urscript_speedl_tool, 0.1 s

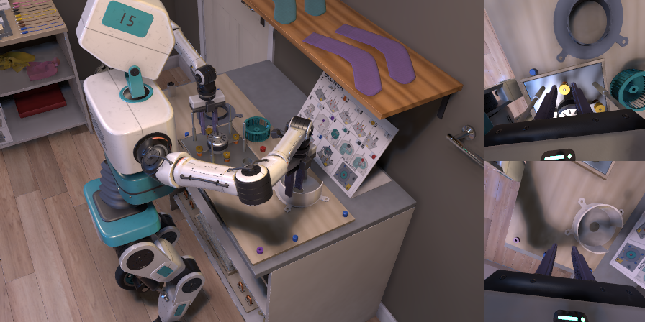R 173 1196 1125, 0 100 0, 72 0 69, 37. L -125 1281 1524, 0 100 0, 93 0 37, 36. Base. Camera 2142, 0 69 72, 100 0 0

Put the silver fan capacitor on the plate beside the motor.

speedl(in_tool([0.000, 0.000, 0.000, 0.00, 0.00, 0.00]), a=5) # right
rq_move(182) # right
speedl(in_tool([0.000, 0.000, 0.000, 0.00, 0.00, -2.13]), a=5) # left
rq_move(183) # left
set_base([0.000, 0.000, 0.00])
